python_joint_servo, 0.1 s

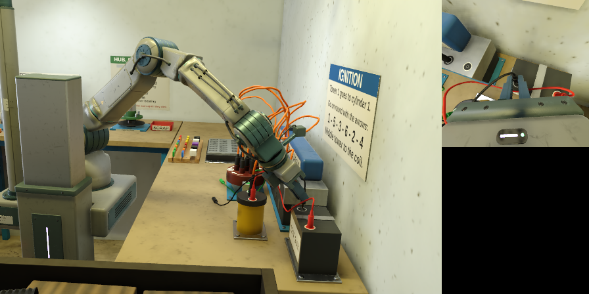R joints 114 43 -11 77 56 52 -92, -186 -649 146, 29 -57 -77, -88 -47 1, 11. Torso joints 500. Base. Camera -1145 -524 512, 96 8 -26, 9 -99 4
arm.servo_j([1.993, 0.746, -0.190, 1.345, 0.969, 0.901, -1.599])
arm.gripper.move(0.011)
torso.move(0.500)
base.move(0.000, 0.000, 0.000)

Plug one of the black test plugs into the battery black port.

arm.servo_j([2.019, 0.759, -0.194, 1.319, 0.965, 0.927, -1.606])
arm.gripper.move(0.000)
base.move(0.000, 0.000, -0.001)
